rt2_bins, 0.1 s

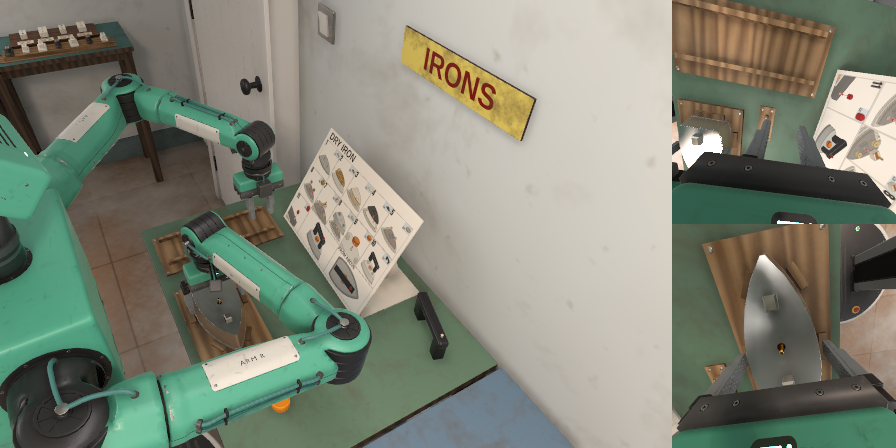R 367 97 48, 0 0 -100, -100 2 0, 110. L 548 232 139, 0 1 -100, 100 -2 0, 39. Base. Camera 201 -642 936, 41 62 -67, 85 -52 4

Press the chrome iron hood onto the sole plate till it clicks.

0 128 127 128 128 128 128 0 128 128 128 128 128 128 165 128 128 128
